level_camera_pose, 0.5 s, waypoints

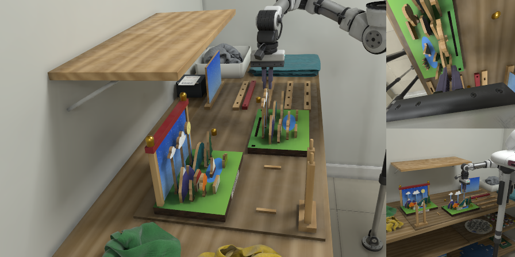R 219 470 1209, -1 100 -1, -96 0 26, 7. Base. Camera 635, -4 45 89, 100 9 0
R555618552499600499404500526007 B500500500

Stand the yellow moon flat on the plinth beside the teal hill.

R555620552499600499404499526022
